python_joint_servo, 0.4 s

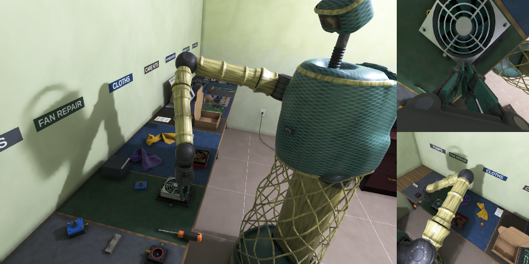R joints 104 29 47 110 -90 -52 -3, 660 -87 82, 1 0 -100, -98 19 -1, 8. Torso joints 820. Base. Camera 941 659 858, -36 -80 -48, -92 38 6
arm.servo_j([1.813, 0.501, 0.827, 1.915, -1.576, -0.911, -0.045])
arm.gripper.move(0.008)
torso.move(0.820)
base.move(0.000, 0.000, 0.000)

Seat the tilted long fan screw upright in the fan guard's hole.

arm.servo_j([1.808, 0.498, 0.823, 1.911, -1.581, -0.905, -0.042])
arm.gripper.move(0.005)
